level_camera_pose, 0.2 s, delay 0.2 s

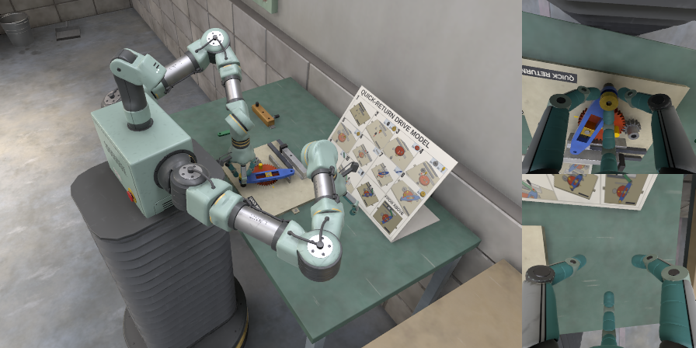R 222 922 796, 33 94 6, 0 7 -100, 75, tips 0 -46 147, 39 23 146, -39 22 146. L -75 1007 1023, -1 100 1, -94 -1 35, 31, tips 0 24 147, 20 -11 146, -20 -12 147. Base. Camera 1057, -1 70 72, 100 1 0
R556731449533594506500507400075t500500500i500500500m500500500 L481752506499600501406499535031t500500500i500500500m500500500 B500500500

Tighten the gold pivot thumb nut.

L481752506500600501417500444032i500500501m499500500
